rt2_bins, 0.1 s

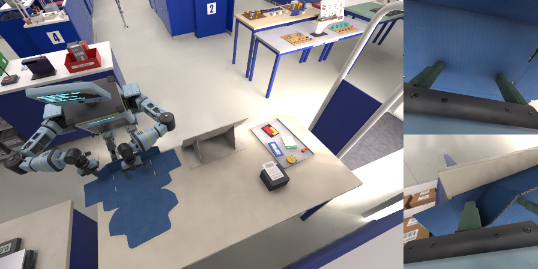R 482 -92 38, 21 27 -94, -8 96 26, 0. L 543 127 16, 19 0 -98, -1 100 0, 109. Base. Camera 1247 353 1065, -62 20 -76, 36 93 -5

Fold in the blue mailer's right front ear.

0 133 139 129 129 135 131 255 128 128 128 128 128 128 1 128 128 128
